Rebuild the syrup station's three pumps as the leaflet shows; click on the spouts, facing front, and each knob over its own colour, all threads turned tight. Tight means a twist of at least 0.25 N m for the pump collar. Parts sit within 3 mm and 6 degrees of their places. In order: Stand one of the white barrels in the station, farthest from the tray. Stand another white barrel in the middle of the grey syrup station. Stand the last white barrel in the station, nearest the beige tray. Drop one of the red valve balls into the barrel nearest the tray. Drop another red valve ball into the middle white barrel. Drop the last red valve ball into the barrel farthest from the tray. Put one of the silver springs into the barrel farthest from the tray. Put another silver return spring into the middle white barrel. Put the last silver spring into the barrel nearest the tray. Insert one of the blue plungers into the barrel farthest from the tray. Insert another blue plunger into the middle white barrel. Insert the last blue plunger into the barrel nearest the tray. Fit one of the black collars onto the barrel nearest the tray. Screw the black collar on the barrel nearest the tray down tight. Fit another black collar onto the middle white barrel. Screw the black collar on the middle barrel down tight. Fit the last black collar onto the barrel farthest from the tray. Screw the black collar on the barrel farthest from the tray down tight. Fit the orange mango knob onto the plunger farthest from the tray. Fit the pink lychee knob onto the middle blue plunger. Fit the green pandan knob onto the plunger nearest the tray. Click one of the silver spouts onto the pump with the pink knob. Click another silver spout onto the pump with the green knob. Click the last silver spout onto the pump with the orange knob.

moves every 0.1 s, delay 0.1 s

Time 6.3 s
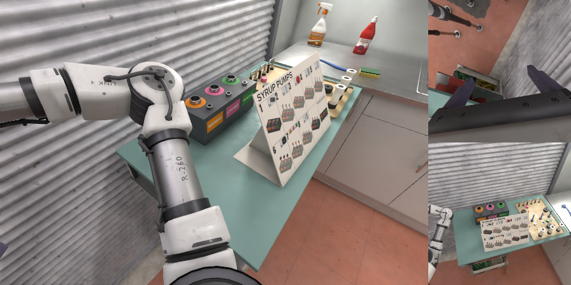C544 R403588271500600500400500502110e477547321

hold
R500497500
R500490500e500491500
R500482500e500482500
R500477500e500477500
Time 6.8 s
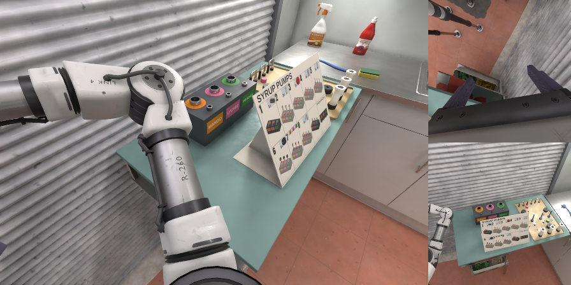C544 R403587271500600500400500502110e477547321

R500479500e500478500
R500483500e500482500
Re499490500
hold
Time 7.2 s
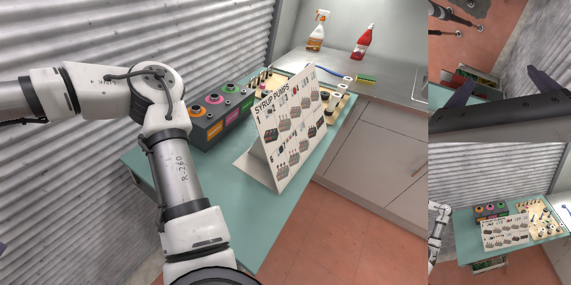C544 R403588271500600500400500502110e477547321

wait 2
R500499500
hold
B500499501
B501497502
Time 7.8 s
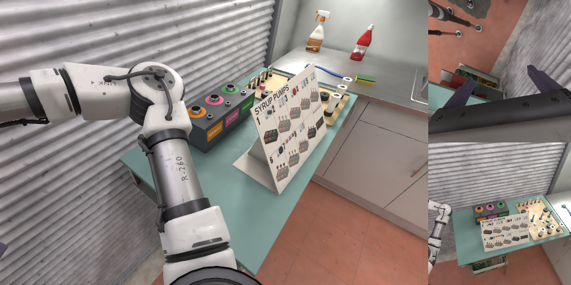C544 R403588271500600500400500502110e477547321

B501495503
B502492504
B502490506
B502488507
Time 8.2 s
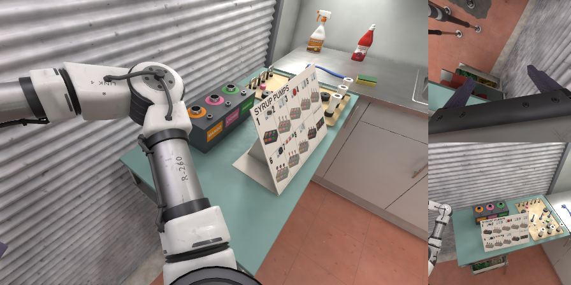C544 R403588271500600500400500502110e477547321

B503486508
B504483510
B504481511
B504479512
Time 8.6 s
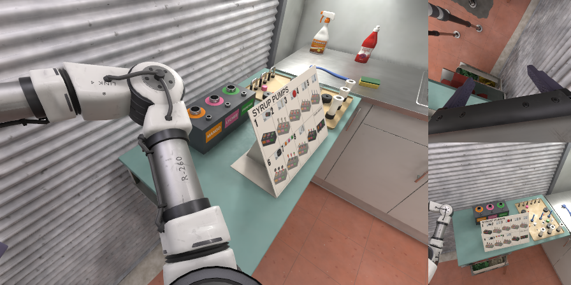C544 R403588271500600500400500502110e477547321

B505478513
B505476515
B506474516
B506471517
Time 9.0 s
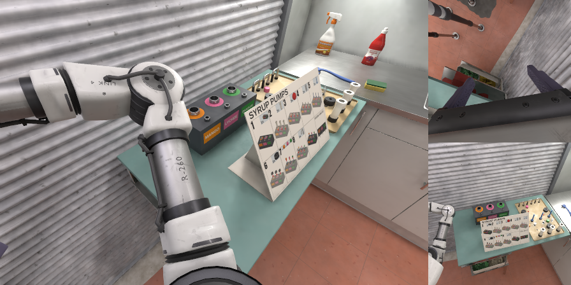C544 R403588271500600500400500502110e477547321

B507469518
B507468519
B508467520
B508465521
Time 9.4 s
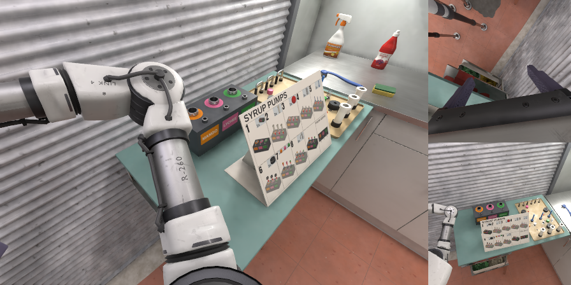C544 R403588271500600500400500502110e477547321

B508463522
B508461523
B509460524
B509459524
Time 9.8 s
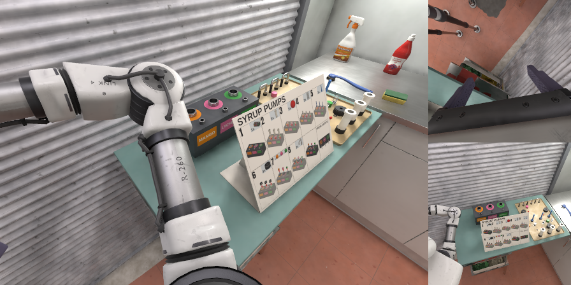C544 R403588271500600500400500502110e477547321

B510458525
B510457526
B510456527
B510455527
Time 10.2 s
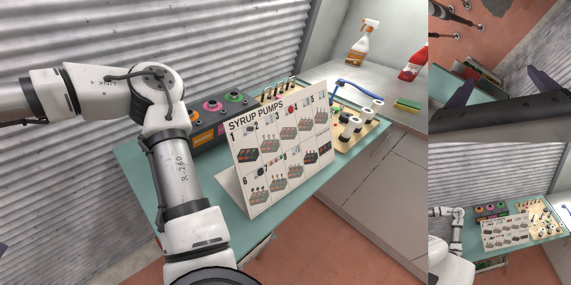C544 R403588271500600500400500502110e477547321

B510454527
B511453527
B511452528
B511452529
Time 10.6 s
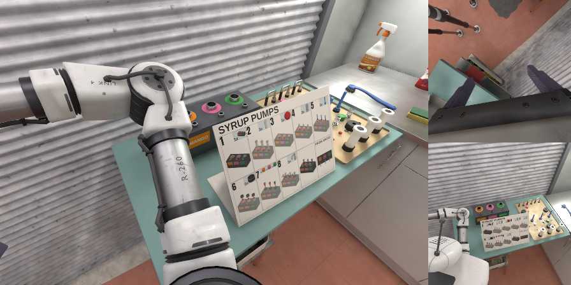C544 R403588271500600500400500502110e477547321

B511452529
B511451529
B511451529
B511451529
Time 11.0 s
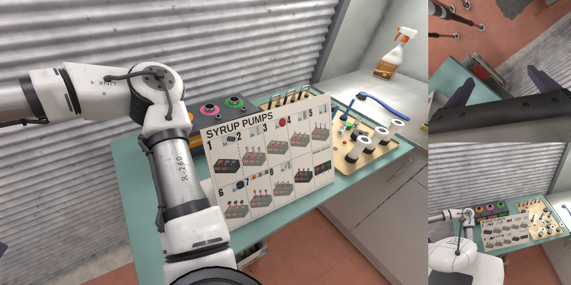C544 R403588271500600500400500502110e477547321

B512451529
B512451530
B511451530
B511451529
